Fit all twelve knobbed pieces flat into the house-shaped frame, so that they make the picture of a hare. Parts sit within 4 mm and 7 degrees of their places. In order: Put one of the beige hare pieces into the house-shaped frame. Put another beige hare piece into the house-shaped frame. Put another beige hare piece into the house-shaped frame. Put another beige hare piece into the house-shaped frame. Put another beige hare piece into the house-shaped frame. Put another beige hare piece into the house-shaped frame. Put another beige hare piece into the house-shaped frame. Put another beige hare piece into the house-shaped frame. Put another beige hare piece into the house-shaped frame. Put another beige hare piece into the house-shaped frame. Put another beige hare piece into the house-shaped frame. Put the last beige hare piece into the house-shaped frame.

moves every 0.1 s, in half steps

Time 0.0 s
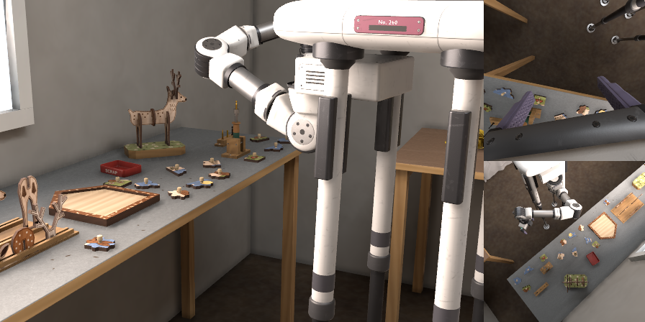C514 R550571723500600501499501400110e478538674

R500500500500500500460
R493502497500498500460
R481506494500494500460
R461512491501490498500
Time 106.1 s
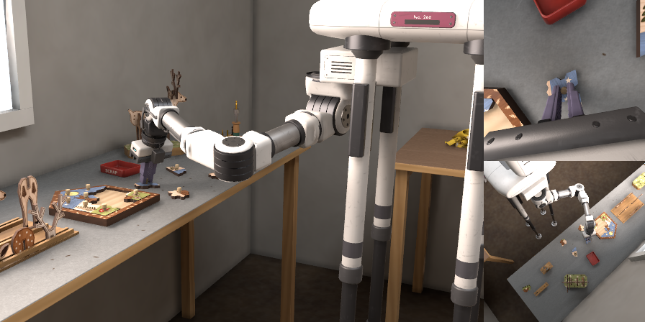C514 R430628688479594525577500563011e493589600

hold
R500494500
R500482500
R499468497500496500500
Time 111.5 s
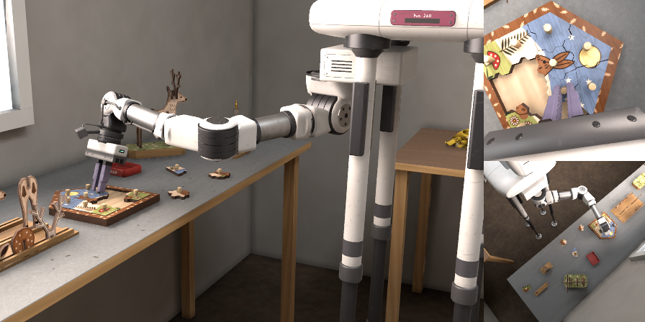C514 R403624652480594474421500562010e484579610

R500502500
hold
hold
R500502500500500500520
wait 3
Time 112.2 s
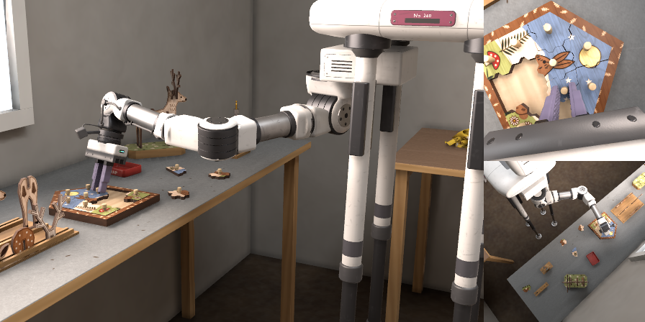C514 R403625652480594474421500562024e484579610

hold
hold
R500492500
R500480500
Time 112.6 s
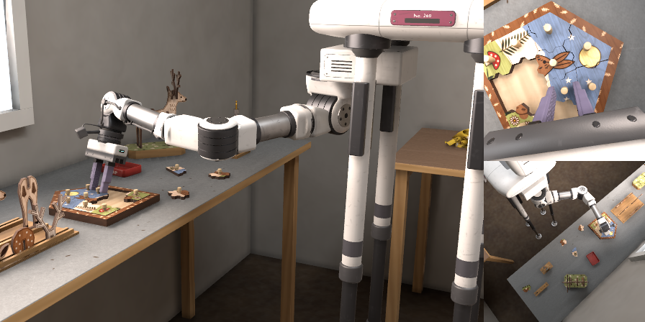C514 R403624652480594474421500562030e484579610

R506466511
R520458532e493464506
R535460557
R549470580500502500500e492442514
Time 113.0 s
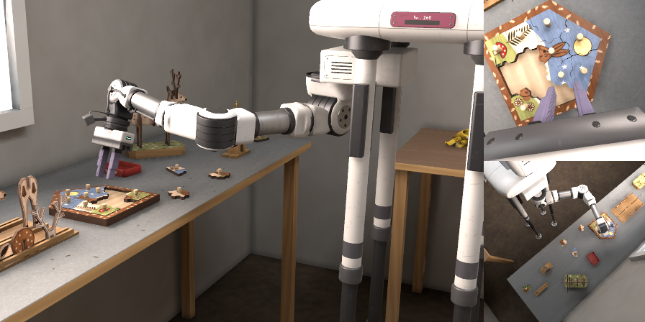C514 R408616660479594474421500562030e483573611

R560484596500504500500e489442521
R563490599500504500500e485442531
R564496602501504498500e480466539
R563496599501504498500e478472543
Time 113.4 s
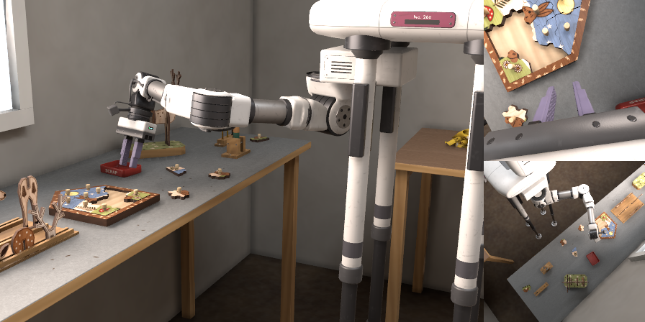C514 R421614680479594474423500564030e480562617

R565500600501504498500e480462548
R565500600503504499500e479462556
R565500600501504498500e476484559
R564502602501504498500e473498567
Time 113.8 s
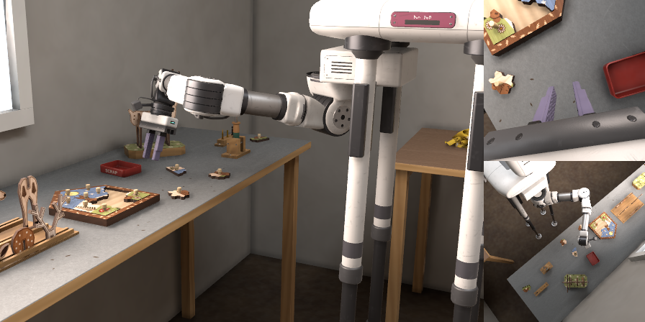C514 R433614698478594475425500566030e475557628

R563506601500504500500e474496574
R563508599500504500500e481474579
R561510594e486474578
R552512584500504500500
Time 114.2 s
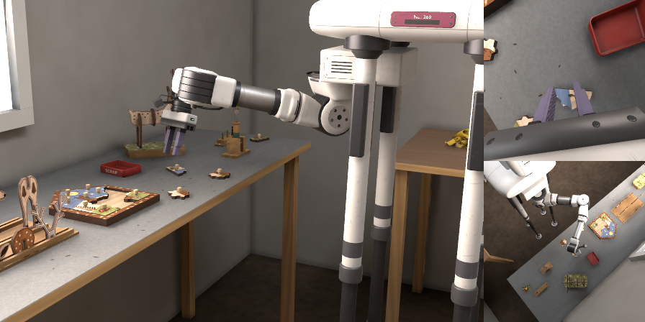C514 R447616720478594475426500568030e471553644

R539518563
R524522538
R510520517503500499500
R500516504
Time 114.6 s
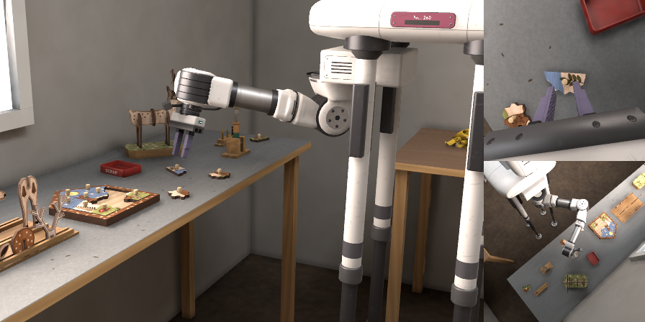C514 R451620728478595476427500569030e469555653

hold
hold
hold
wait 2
R497512497
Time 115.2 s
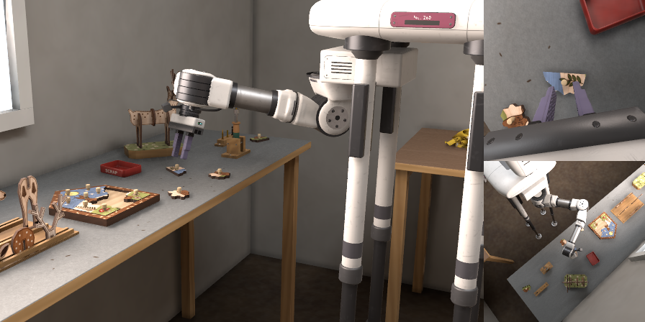C514 R451621727478595477427500569030e469555652

R494522493
R493530491
R494526493
R496522494
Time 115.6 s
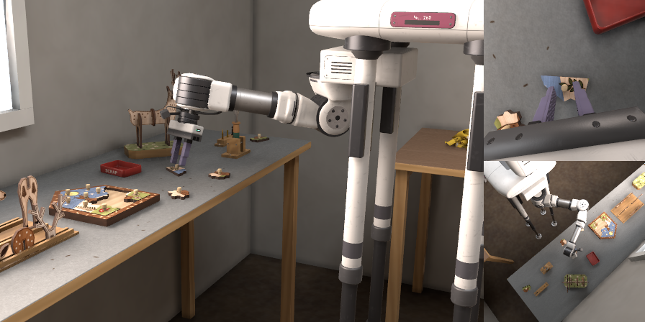C514 R449626726478595477427500569030e469558651

R497516497
R499510497
R500504500
R500502500
hold
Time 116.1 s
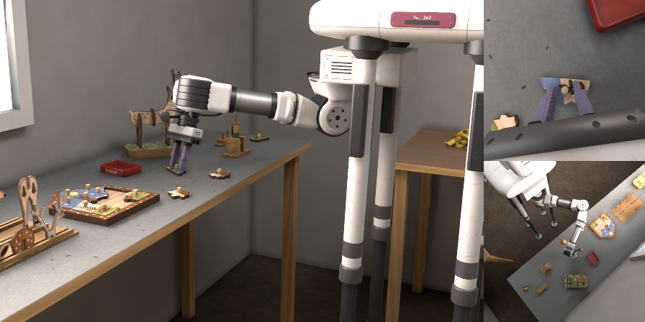C514 R449628725478595477427500569030e468559651

hold
hold
R500500500500500500470
hold
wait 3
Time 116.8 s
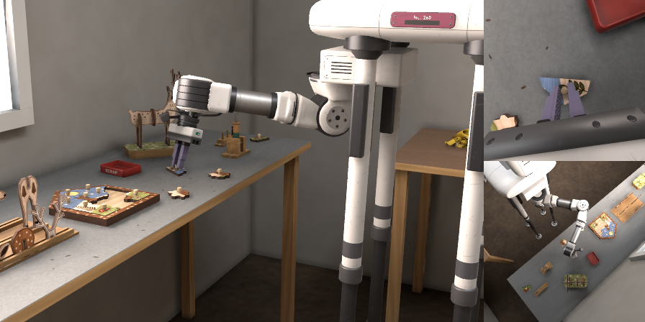C514 R449628725478595477427500569013e468559651

hold
R500492500
R500478500
R498464495500506500500
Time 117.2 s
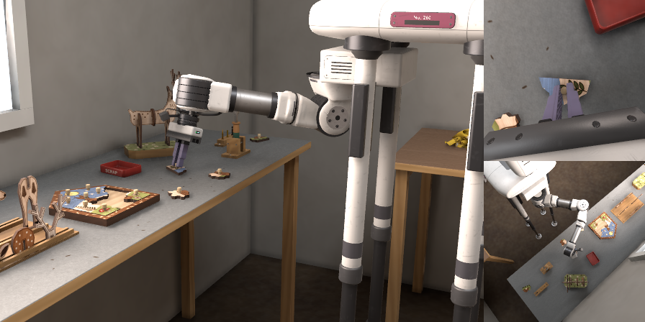C514 R449626726478595477427500569010e469558651

R493458486500516500500
R486460475500526500500
R480464464500534500500
R478472459500540500500
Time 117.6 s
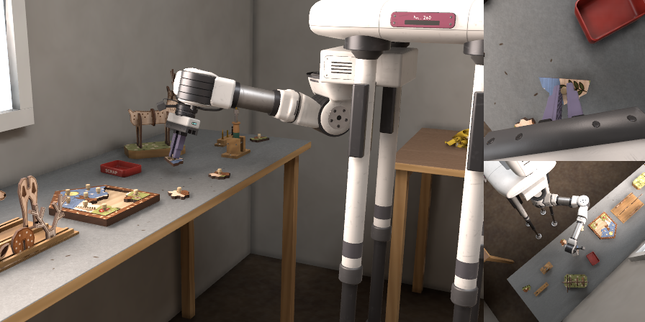C514 R447619722475595480437500578010e471553644

R478478459499542502500
R479484461499542502500
R478486463500540500500
R480488464500540500500
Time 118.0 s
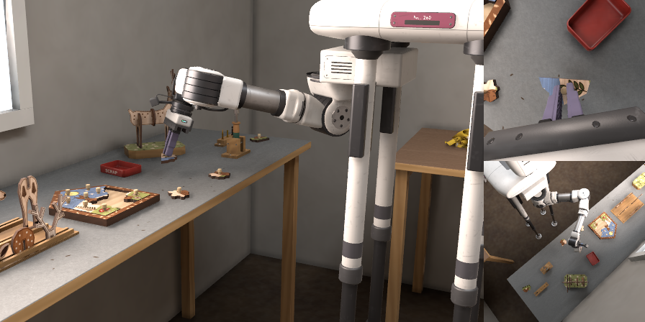C514 R442615713469594489465500594010e475552631

R482490465500542500500
R482492465500542500500
R481492466500542500500
R481494466500540500500
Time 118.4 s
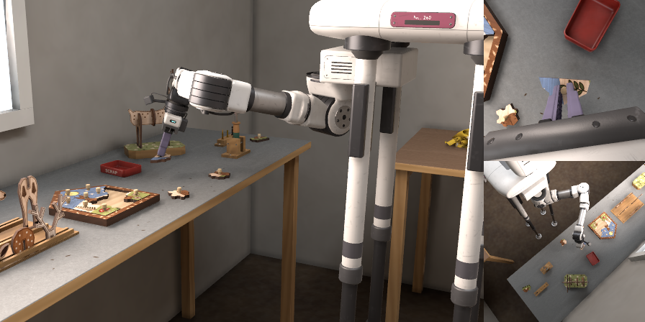C514 R439613706467595498494500600010e480553620

R483494467500540500500
R483496467500542500500
R482498469500542500500
R482498469500540500500
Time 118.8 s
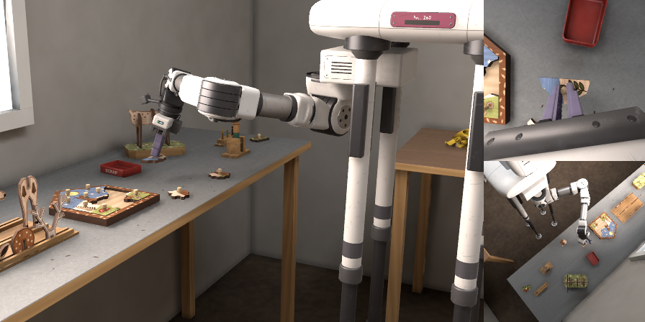C514 R436612700468595507520500598010e485556611

R482498469499540502500
R482498469499542502500
R483500467500542500500
R485500468500542500500
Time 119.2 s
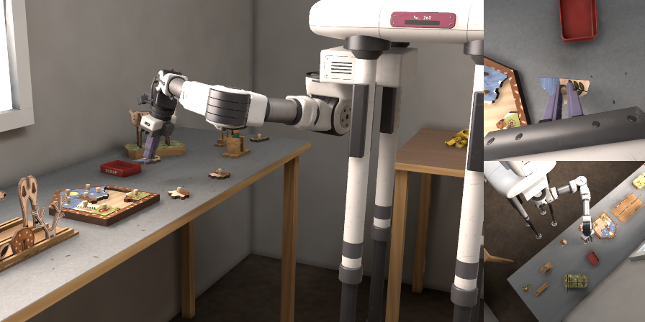C514 R432612693472594516550500587010e490559604

R485500468500542500500
R482500469500542500500
R480500468500540500500
R483502467498540499500
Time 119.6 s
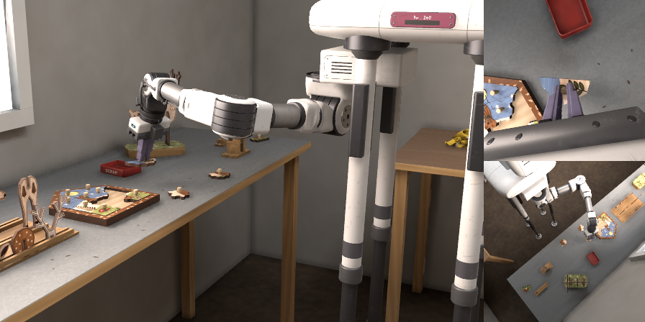C514 R429612687477594524570499571010e493564599

R483502467497542501500
R483502467499542502500
R481500466500542500500
R482502465500540500500
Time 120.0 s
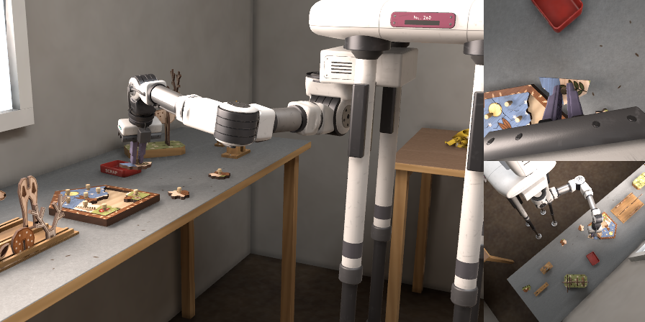C514 R425612681484595529588500548010e494568598

R482502465500540500500
R481504462500542500500
R479504461498542499500
R478504459498542499500
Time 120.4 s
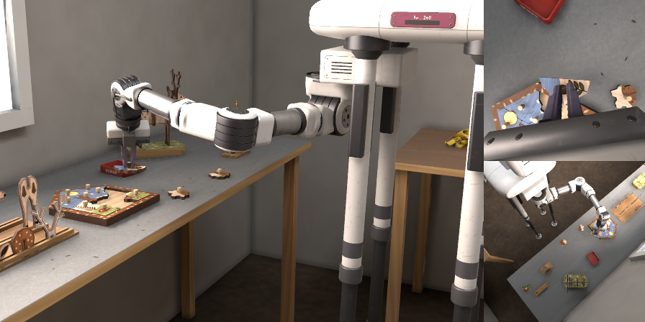C514 R421612673494594532598500520010e493571598

R477504456499542502500
R475506455499538502500
R477510456500534500500
R482512465498528499500
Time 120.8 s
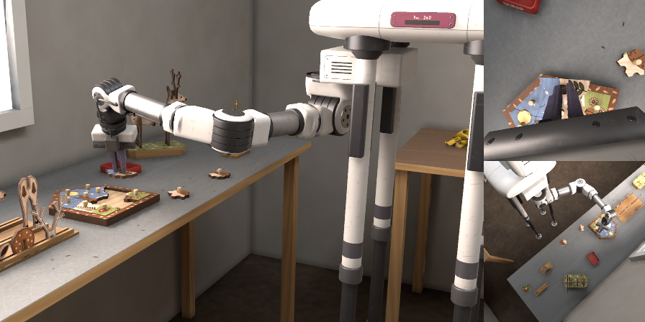C514 R416613663504595532599500490010e491572601

R487518473500518500500
R491518485499510502500
R497516492
R498510499
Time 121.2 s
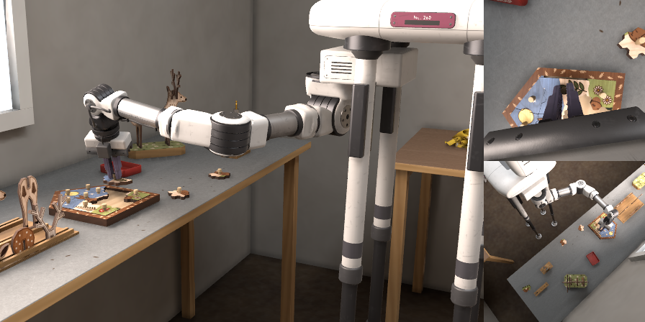C514 R414617659506595532598500481010e490574602

R500506500
hold
hold
hold
R500502500
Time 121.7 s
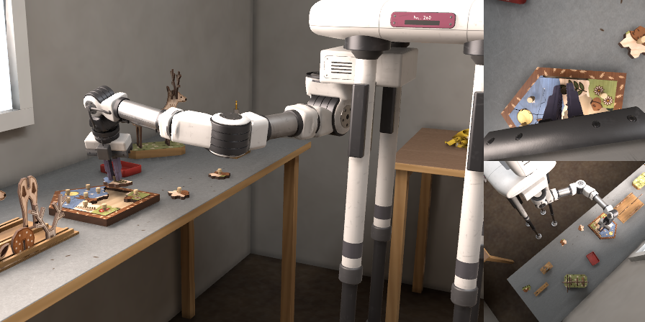C514 R414618659506595532598500481010e490574601

R500506500500502500500
R500512500
R499514502
R499512502
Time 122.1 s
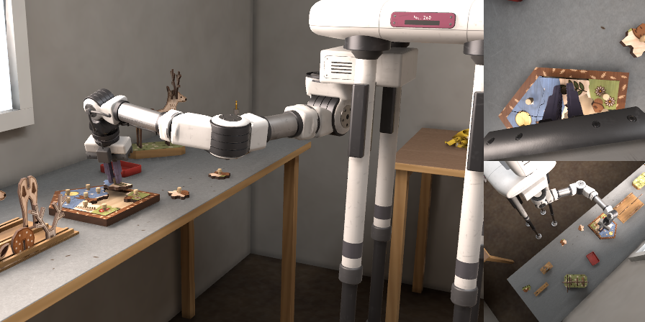C514 R414620659506595532598500480010e490575602

R500512500
R500512500
R500512500
R500512500
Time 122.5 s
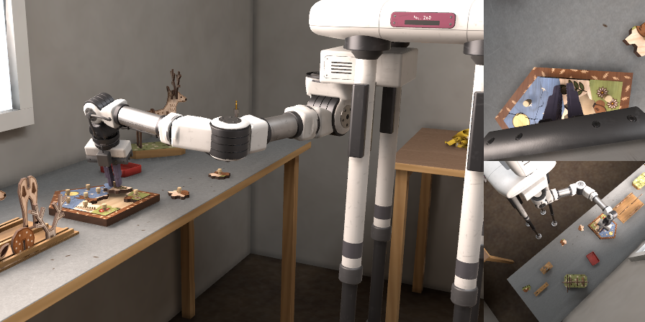C514 R414622660506595532598500480010e490577602

R500512500
R500510500
R500508500
R500508500
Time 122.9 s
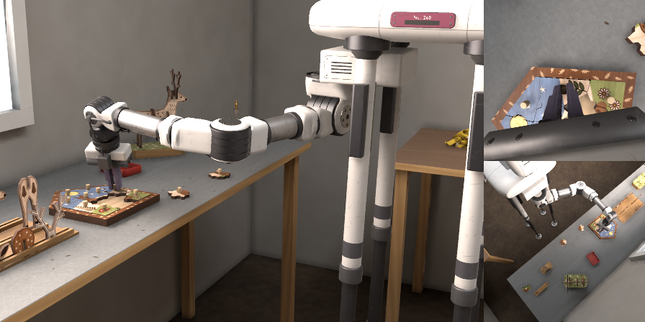C514 R414624660506595532598500480010e490578602

hold
hold
R499500502
R499500502500502500520
hold
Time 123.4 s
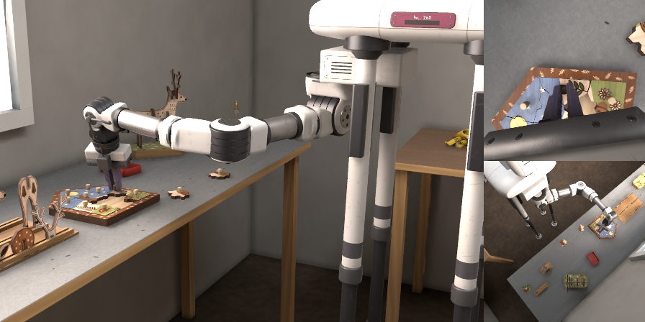C514 R414624660507595532598500479010e490578602

hold
hold
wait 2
R500498500
R500488500
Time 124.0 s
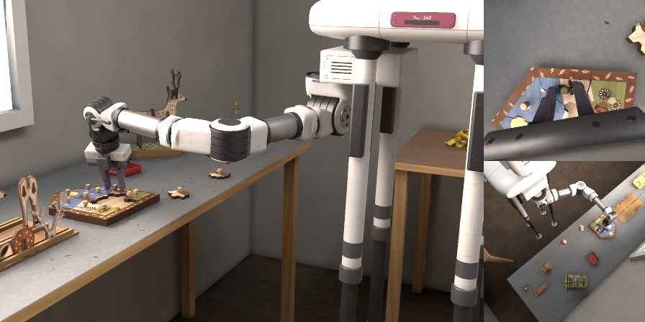C514 R414624660507595532598500479030e490578602

R500476500500498500500
R504468500500488500500
R511468500500478500500
R521474502500470500500
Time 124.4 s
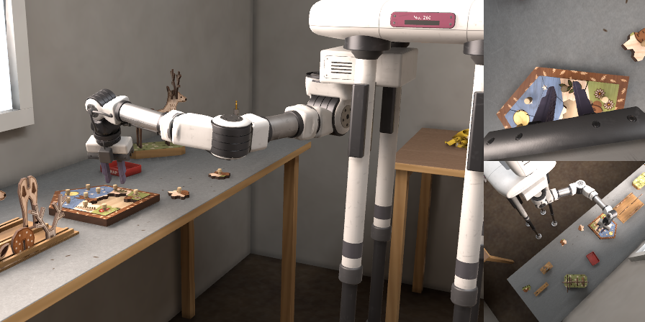C514 R415619660504595532599500487030e492575600

R526482504500464500500
R530490506500460500500
R528494505503460499500
R528498505503462499500
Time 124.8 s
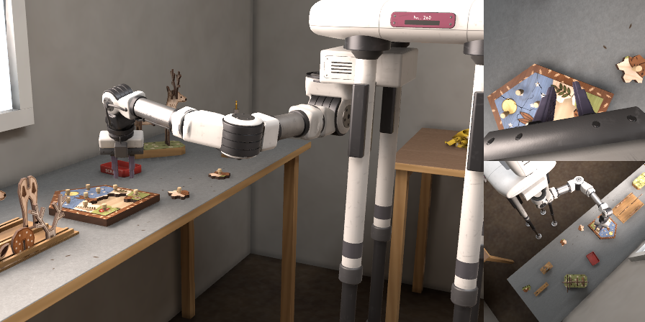C514 R421616661496595532599500513030e498574594

R526498504500462500500e527502476
R524500503500460500500
R524500505500460500500
R523500503501460498500
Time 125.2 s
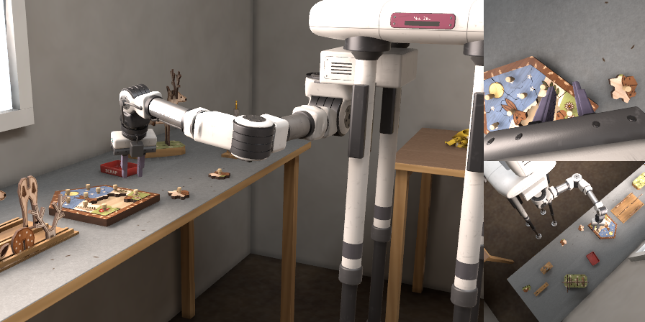C514 R426616662487595530592500540030e504573590

R522498505500462500500
R523498503500462500500
R522500505500462500500
R523500503500460500500
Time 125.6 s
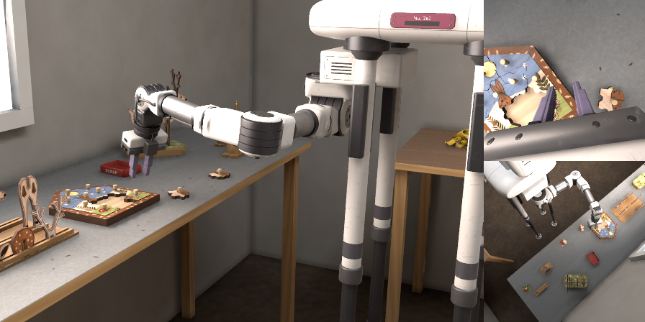C514 R430616662479595525577500563030e508570587

R522500505501460498500
R522500505503460499500
R520500504500460500500
R521500502500462500500
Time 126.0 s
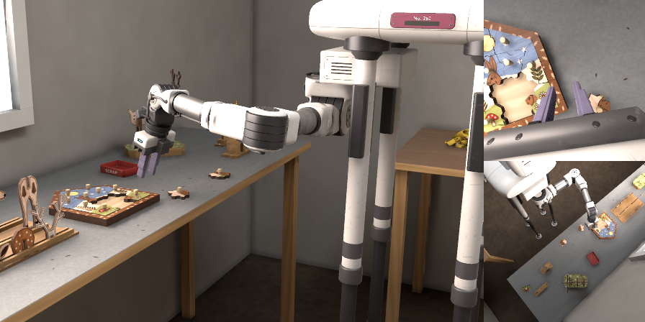C514 R435616663473595518556500583030e510567586

R522498505500462500500
R522500505500460500500
R520500504500460500500
R521500502500460500500
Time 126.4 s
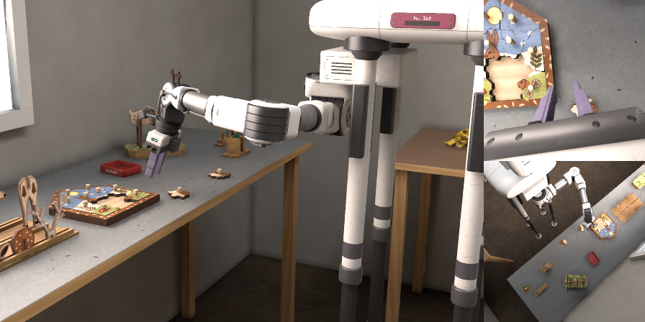C514 R438616664469595511535500594030e511563586

R523500503501462498500
R522500505501462498500
R522502505500460500500e488492508
R524500505500460500500
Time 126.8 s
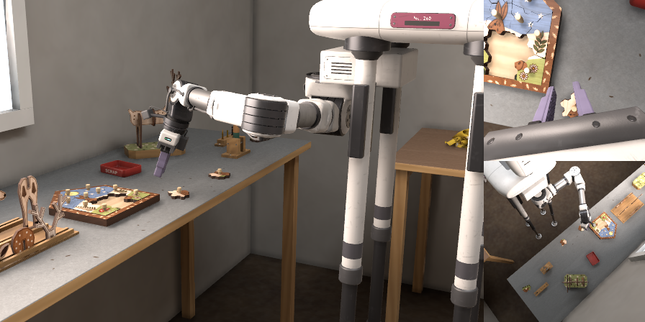C514 R443616665468595501504500600030e509560587

R524500503500460500500
R524500503500460500500
R524502505500460500500
R526502506500462500500
